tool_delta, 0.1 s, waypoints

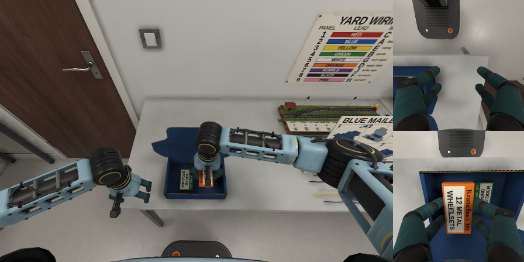R 34 597 256, 0 100 0, -100 0 1, 45, tips 19 -31 131, 19 30 131, -19 30 131, -19 -31 131. L -206 590 174, 0 100 0, -100 0 2, 66, tips 19 41 131, 19 -41 131, -19 -41 131, -19 41 131. Base. Head 1 53. Camera 1503, 0 80 60, 100 0 0

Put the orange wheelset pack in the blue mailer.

R495500575500500500485t500510498i500483496m500482496r500517496 L500500500500500500501t500501500i500500500m500500500r500501500 B500500500 E497500
